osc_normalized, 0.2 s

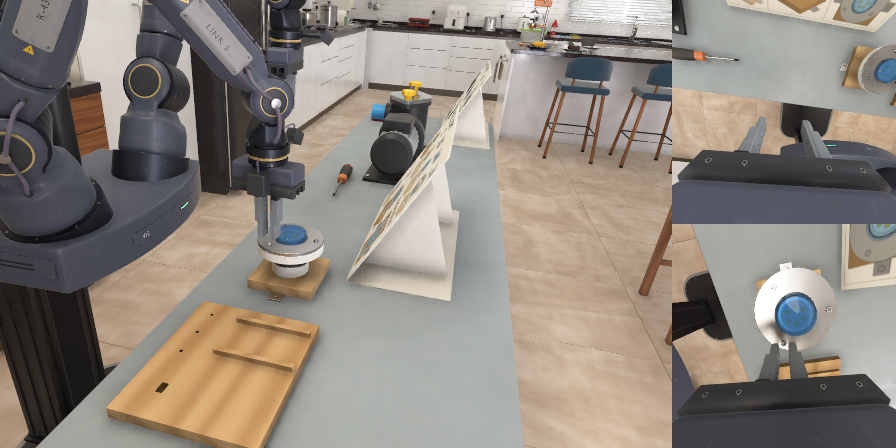R 403 -64 116, 0 0 -100, 99 -14 0, 13. L 339 236 262, 0 0 -100, 0 -100 0, 50. Base. Camera 649 -769 486, -16 89 -43, 98 20 5

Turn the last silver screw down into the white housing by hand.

[0.002, 0.003, 0.000, 0.001, 0.001, 0.686, 0.77, 0.000, 0.000, 0.000, 0.000, 0.000, 0.000, 0.10, 0.000, 0.000, 0.000]
